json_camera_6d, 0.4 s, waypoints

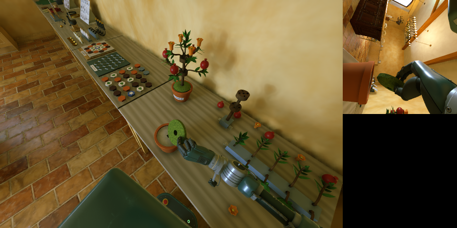R 51 115 544, -42 -56 71, -86 -2 -52, 14, tips 15 30 124, 24 59 125, 6 59 125, -11 42 56, -22 42 51. Base. Camera 1514, 0 -61 -79
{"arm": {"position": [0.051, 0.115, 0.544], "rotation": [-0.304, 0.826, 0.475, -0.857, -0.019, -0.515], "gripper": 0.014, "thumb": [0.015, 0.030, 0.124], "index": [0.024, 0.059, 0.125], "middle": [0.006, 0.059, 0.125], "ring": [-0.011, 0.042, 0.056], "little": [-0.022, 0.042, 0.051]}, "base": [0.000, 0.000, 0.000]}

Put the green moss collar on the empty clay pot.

{"arm": {"position": [0.051, 0.115, 0.542], "rotation": [0.044, 0.686, 0.726, -0.917, 0.316, -0.244], "gripper": 0.000, "thumb": [0.017, 0.052, 0.117], "index": [0.022, 0.050, 0.122], "middle": [0.005, 0.048, 0.120], "ring": [-0.011, 0.043, 0.056], "little": [-0.022, 0.042, 0.051]}, "base": [0.000, 0.000, 0.000]}
